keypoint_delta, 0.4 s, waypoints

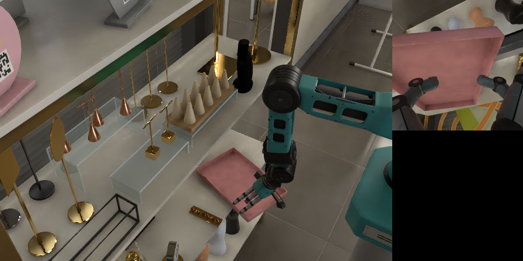R 205 1141 914, -29 93 23, -77 -8 -63, 48, tips 0 -32 108, 19 84 110, 0 31 109, -19 85 110. Camera 1196, 0 67 74, 100 0 0

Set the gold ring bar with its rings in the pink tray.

R373509447449492502480489464t500500500i500502498m500500500r500502499
